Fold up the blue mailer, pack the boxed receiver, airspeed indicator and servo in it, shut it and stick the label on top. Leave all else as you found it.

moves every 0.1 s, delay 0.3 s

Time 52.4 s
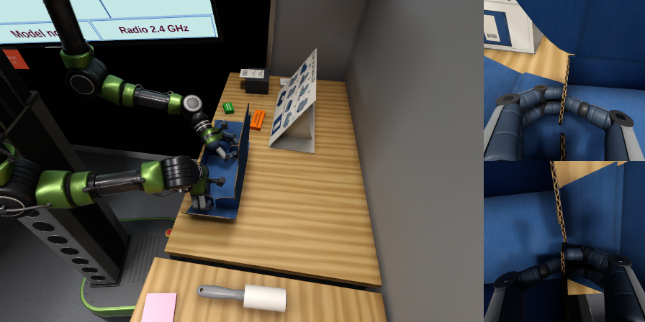C547 R472681373516599497485500401000t500493628i512507630m488507629e378615337 L497680427579561488484501401000t500505627i512492630m488491630e375615450

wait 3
Rt500508495i500492495m500493496
R500500500500500500500t500499500i500499500m500499500
R500499500t500498500i500501500m500501500
R500497500500500499500t500498500i500503500m500503500
R504486499499500496500t500497500i500504500m500504500
R509473497499500491500t500492500i500509500m500509500
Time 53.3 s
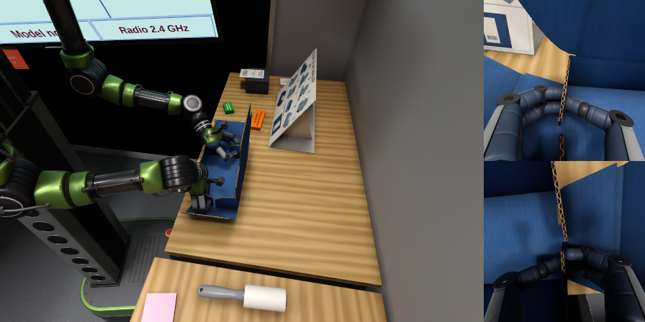C547 R472681373516599497485500401000t500491629i512507630m488507629e377615337 L497680427579560488484502401000t500505627i512492630m488491630e375615450

R515458495498500486500t500484500i500516500m500516501
R518451491499500483500t500481500i500519500m500519501
R516451480501499484500t500486501
R512457466505498487500
R506470451509496493500t500497500m500504500
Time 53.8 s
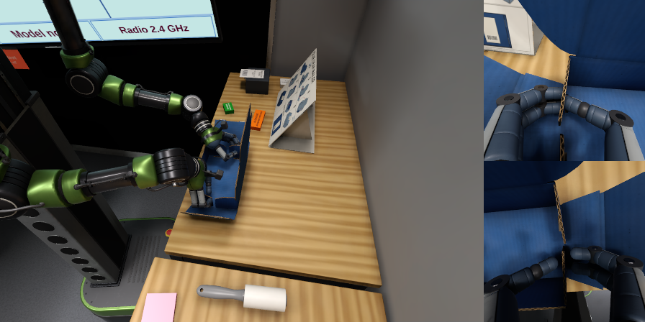C547 R476669371529596496485500401029t500476629i512523630m488522630e374614336 L497680427579560488484502401000t500505627i512492630m488491630e376615450

R501482441512495497500
R497490438513495500500t500499500
R496495440513495500500
R496506445512495500500
R496518451512495500500
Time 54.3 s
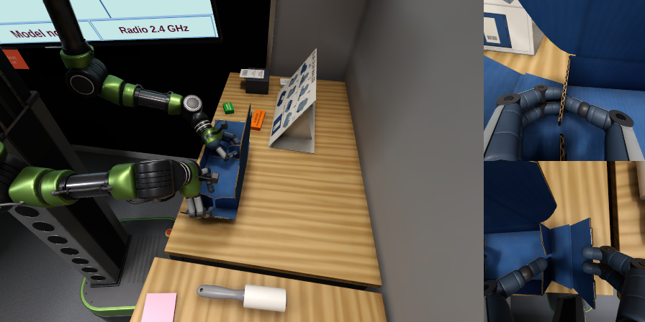C547 R478657353539592509490513401045t500468629i512531630m488531631e370614342 L497680427579560488484502401000t500505627i512492630m488491630e376615450

R497528464511495500500
R499533477511496499500
R501534493511496499500
R502532506511496499500
R504523519512495499500
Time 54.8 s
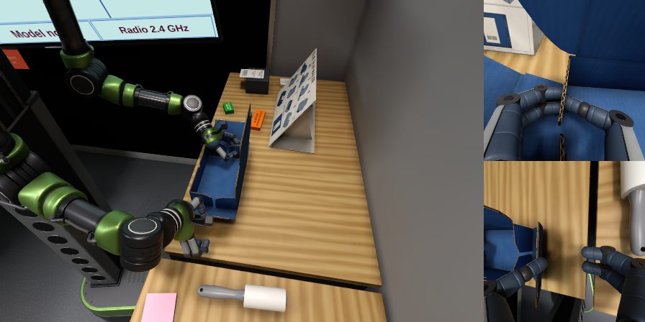C547 R476664335538588527498530405046t500468630i512531630m488531631e379615345 L497680427579560488484502401000t500505627i512492630m488491630e376615450

R505514528513495499500
R506505534513495498500
R507501537514495498500
R507498538514495498500
R507496538514495498500
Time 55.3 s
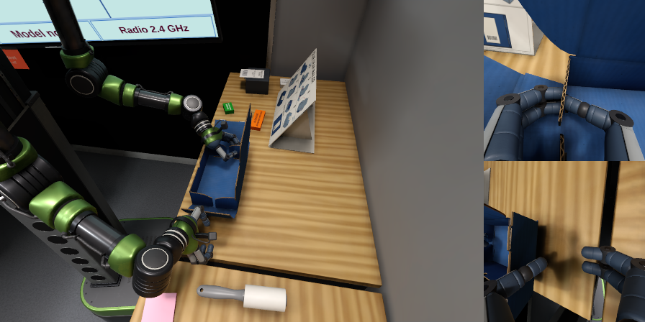C547 R478672342538581545505546412046t500468630i512531630m488531631e384615342 L497680427579560488484502401000t500505627i512492630m488491630e376615450

R507494538512495498500
R506494538510496499500
R505494537507497499500
R505495537
R505497536500500500500
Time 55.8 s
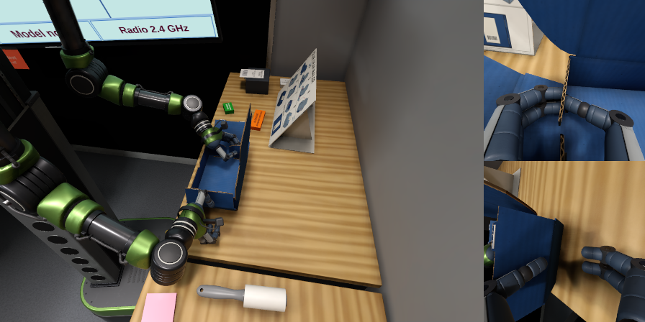C547 R480670358537571561512561422046t500468629i512531630m488531631e386615341 L497680427579560488484502401000t500505627i512492630m488491630e376615450

R504498534497501500500
R503499524
R502500514498501500500t500497501
hold
hold
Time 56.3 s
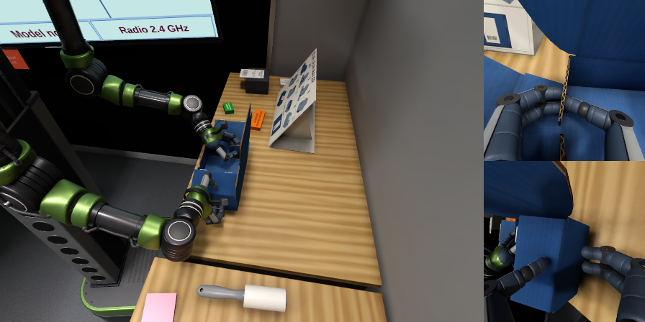C547 R482669370536570562513562423044t500470629i512531630m488531631e385615341 L497680427579560488484502401000t500505627i512492630m488491630e376615450

Rt500497501
hold
R501504503495502499500t500505501i500495500m500495500
R502509507487506496500t500510500
R502514508480509493500t500510500i500495500m500495500
R502517506476511490500t500505500i500495500m500495500
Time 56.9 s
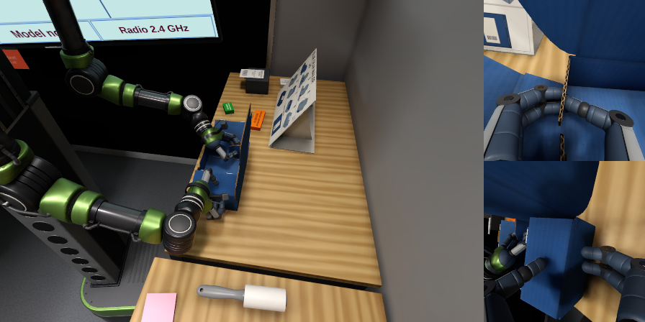C547 R482669373537570561512562422047t500467629i512531630m488531631e384615341 L497680427579560488484502401000t500505627i512492630m488491630e376615450

R503517502476512487500t500499500i500495500m500495500
R503516499477512486500t500501499i500499499m500499499
R503514498479512485500t500504498i500500499m500500499
R502513497482511485500t500506498i500499499m500499499
R501510497485510485500t500504499i500499500
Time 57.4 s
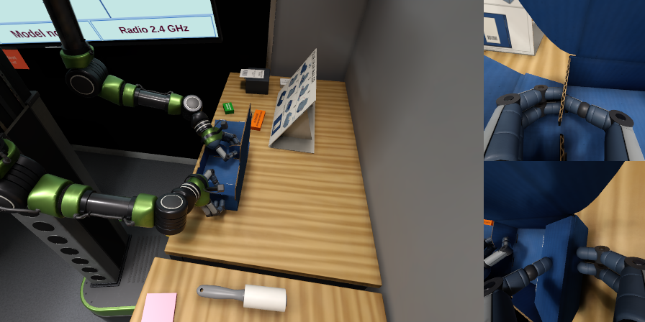C547 R483674374549579538507540409032t500475629i512524630m488524631e375614340 L497680427579560488484502401000t500505627i512492630m488491630e376615450

R501508497488508485500t500503500
R502506498492506488500t500503500i500498500m500498500
R501504499495503493500t500504500m500498500
Rt500504499i500497499m500497499
Rt500505498i500497499m500497499
